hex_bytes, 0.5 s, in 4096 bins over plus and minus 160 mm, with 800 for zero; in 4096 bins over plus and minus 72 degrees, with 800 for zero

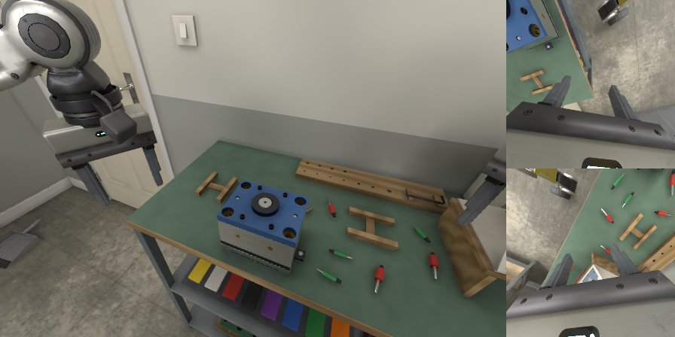R 312 223 152, 0 100 0, -37 0 93, 69. L -198 223 253, 0 100 1, -82 1 -57, 70. Base. Head 11 36. Camera 445, 0 59 80, 100 0 0

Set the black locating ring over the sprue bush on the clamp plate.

done
